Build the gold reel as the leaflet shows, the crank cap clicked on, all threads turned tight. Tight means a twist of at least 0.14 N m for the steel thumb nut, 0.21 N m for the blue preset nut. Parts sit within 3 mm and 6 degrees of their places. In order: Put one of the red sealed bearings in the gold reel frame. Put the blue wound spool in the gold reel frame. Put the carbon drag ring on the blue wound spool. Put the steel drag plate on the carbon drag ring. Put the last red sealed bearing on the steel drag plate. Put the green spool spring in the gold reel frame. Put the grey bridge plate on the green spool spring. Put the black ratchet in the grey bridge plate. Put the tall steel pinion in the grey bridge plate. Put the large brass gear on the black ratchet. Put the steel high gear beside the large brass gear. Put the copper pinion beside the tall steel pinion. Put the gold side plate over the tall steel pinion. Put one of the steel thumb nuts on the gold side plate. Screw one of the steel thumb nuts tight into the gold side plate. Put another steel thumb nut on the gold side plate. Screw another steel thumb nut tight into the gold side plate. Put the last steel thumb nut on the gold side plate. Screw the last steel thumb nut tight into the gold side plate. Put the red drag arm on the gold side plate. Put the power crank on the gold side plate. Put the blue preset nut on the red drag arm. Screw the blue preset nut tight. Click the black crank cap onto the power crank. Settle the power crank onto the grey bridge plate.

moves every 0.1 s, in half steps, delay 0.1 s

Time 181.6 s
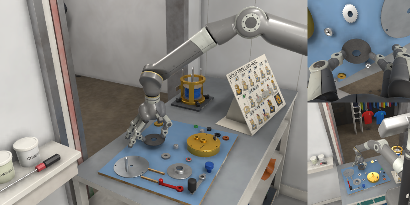C524 R494664527496599510404499471065t500451675i530601674m500540678r470600674e582546510

R510490513r500497501
R522480526
R535468544
R548458562
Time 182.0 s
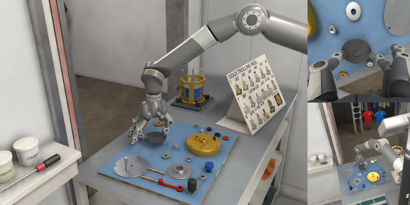C524 R497662530496599510404499471065t500451675i530599675m500540678r470596676e584543511

R558448575499498498500
R564444581
R565442582
R565444582
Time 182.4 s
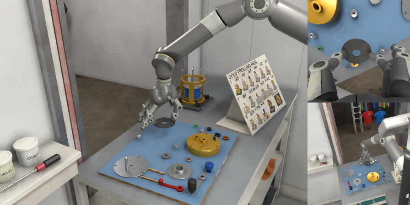C524 R508651546495599510404498470065t500451675i530599675m500540678r470595676e594531520

R562446584
R559448588500498500500
R557448592
R555450593
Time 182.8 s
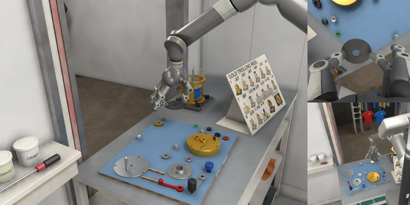C524 R522639565495599509405498470065t500451675i530599675m500540678r470595676e605521527

R552452595
R548454597499498498500
R546458598
R544462602
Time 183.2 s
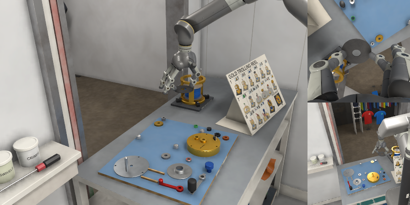C524 R533628586495599509405498469065t500451675i530599675m500540678r470595676e614518535

R539464605502500499500
R535464607
R534468608
R531470607500498500500
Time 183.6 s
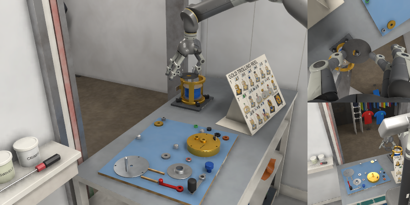C524 R542620610495599509405499468065t500451675i530599675m500540678r470595676e618522543

R530472601
R528476590
R523488577
R517502564
